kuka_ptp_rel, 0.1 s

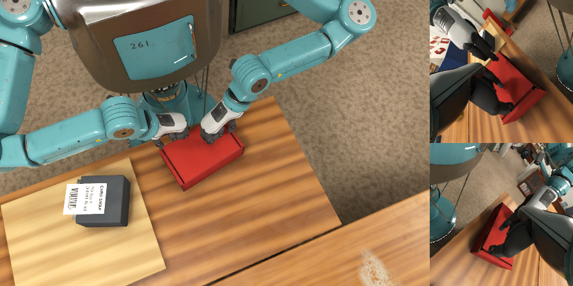R joints 74 38 -75 128 75 -70 -10, 354 -49 106, 8 -10 -99, -7 99 -10, 28, tips 15 17 125, 15 77 125, 6 44 75. L joints 76 44 -82 130 63 -64 2, 379 76 84, 13 13 -98, -16 98 11, 28, tips 15 -17 124, 15 -77 125, 6 -43 74. Torso joints 269. Base. Camera 705 -64 930, -34 13 -93, 37 93 -1

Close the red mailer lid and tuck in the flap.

R: PTP_REL {A1 -0.46, A2 0.03, A3 -1.32, A4 -0.96, A5 -0.89, A6 1.35, A7 -0.76}
R: GRIP(28.9)
L: PTP_REL {A1 -0.21, A2 -0.05, A3 -0.14, A4 -0.16, A5 -0.23, A6 0.16, A7 -0.07}
L: GRIP(28.4)
SET_torso({t1 1.1})
